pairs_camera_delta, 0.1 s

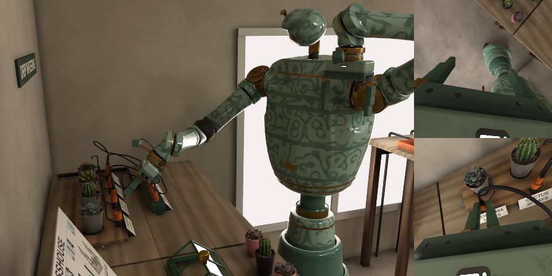R -257 170 1276, -69 73 -2, -16 -14 98, 13. L 354 -76 1014, 1 97 25, -64 -19 74, 110. Base. Camera 613, -1 -97 -25

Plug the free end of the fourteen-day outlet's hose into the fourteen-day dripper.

R: position x=-14 y=+12 z=-5 rotation rx=+3.2 ry=-7.2 rz=+4.9 grip=-13 | L: position x=+0 y=+0 z=+0
